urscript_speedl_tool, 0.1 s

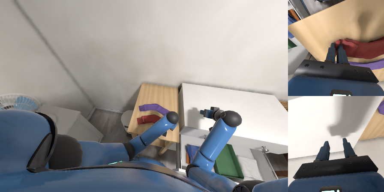R 430 597 324, 12 81 57, -98 0 21, 44. L 181 741 282, 6 99 14, -76 -4 65, 12. Base. Head 11 52. Camera 1054, 0 78 62, 100 0 0

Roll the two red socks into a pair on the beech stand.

speedl(in_tool([0.000, 0.000, 0.000, 0.00, 0.00, 0.00]), a=5) # right
rq_move(137) # right
speedl(in_tool([-0.001, 0.015, 0.000, -0.08, 0.04, 0.02]), a=5) # left
rq_move(238) # left
set_base([0.000, 0.000, 0.00])
set_head([0.00, 0.00])
